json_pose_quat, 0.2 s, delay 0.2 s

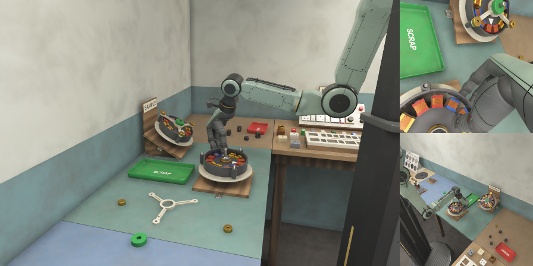R 309 416 103, -29 -7 -95, 90 32 -30, 32, tips 19 18 148, 27 73 153, 1 66 150, -15 55 140. Base. Camera -690 608 512, 94 -11 -32, -12 -99 0
{"arm": {"position": [0.309, 0.416, 0.103], "rotation": [0.100, -0.573, -0.805, 0.115], "gripper": 0.032, "thumb": [0.019, 0.018, 0.148], "index": [0.027, 0.073, 0.153], "middle": [0.001, 0.066, 0.150], "ring": [-0.015, 0.055, 0.140]}, "base": [0.000, 0.000, 0.000]}

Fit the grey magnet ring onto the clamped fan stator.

{"arm": {"position": [0.303, 0.415, 0.098], "rotation": [0.102, -0.572, -0.805, 0.119], "gripper": 0.016, "thumb": [0.019, 0.019, 0.148], "index": [0.027, 0.064, 0.150], "middle": [0.002, 0.061, 0.148], "ring": [-0.014, 0.051, 0.138]}}
